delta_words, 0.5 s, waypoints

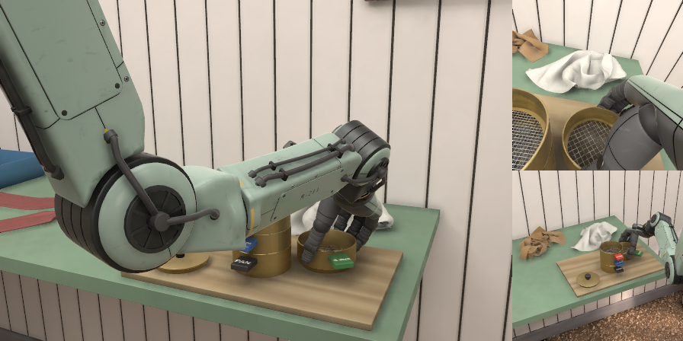R 116 349 824, -34 91 25, 61 0 80, 97, tips 20 0 149, 28 116 149, 5 117 150, -16 111 146. Camera 397, -1 25 97, 100 2 0

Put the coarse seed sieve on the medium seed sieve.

R right 1 up 31 close 15t501518501i499486501m500495500r500500500
